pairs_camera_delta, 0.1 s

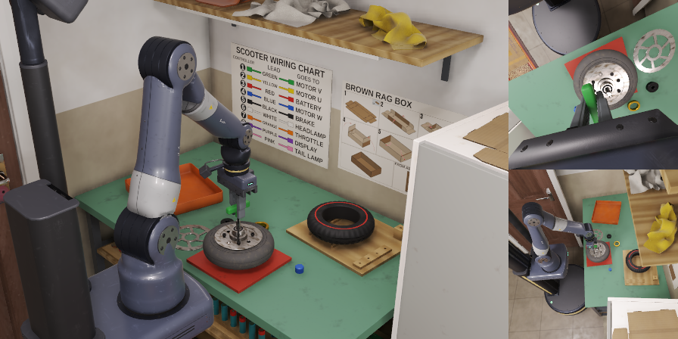R -43 110 1703, 2 89 46, -63 -35 70, 15. Base. Camera 1060, -1 -89 -45

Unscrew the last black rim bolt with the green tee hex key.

position x=+1 y=-3 z=-2 rotation rx=+0.2 ry=+20.6 rz=+11.3 grip=-15 | base forward=+0 left=+0 turn_left=+0.0
